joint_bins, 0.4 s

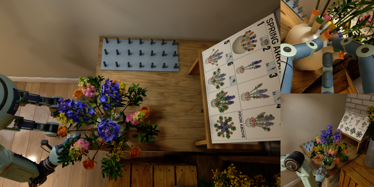R joints 47 57 99 -81 -108 76, 467 -209 111, 74 64 21, 47 -72 51, 17, tips 0 -16 146, 14 9 147, -14 9 146. Torso joints 204. Base. Camera 709 -272 955, 4 32 -95, 100 1 4

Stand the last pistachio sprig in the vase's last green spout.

132 139 111 127 121 134 30 128 128 128 128 128 128 128 128 128 128 128 128 128
